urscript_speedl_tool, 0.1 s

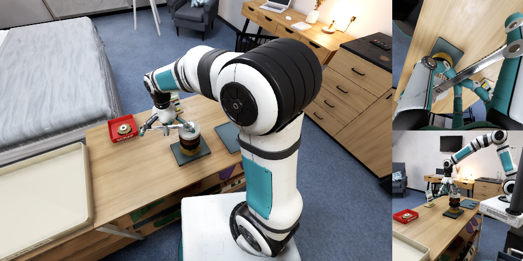R -126 598 451, 0 100 0, -8 0 100, 15, tips 0 -18 132, 109 -36 131, 8 11 131, -7 12 131, -110 -36 130. Base. Head -5 54. Camera 821, 0 81 59, 100 0 0

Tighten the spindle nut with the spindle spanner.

speedl(in_tool([-0.002, 0.021, -0.001, 0.02, -0.01, 0.24]), a=5)
rq_move(255)
set_thumb([0.000, 0.000, 0.000])
set_index([0.000, 0.000, 0.000])
set_middle([0.000, 0.000, 0.000])
set_ring([0.000, 0.000, 0.000])
set_little([0.000, 0.000, 0.000])
set_base([0.000, 0.000, 0.00])
set_head([0.00, 0.00])
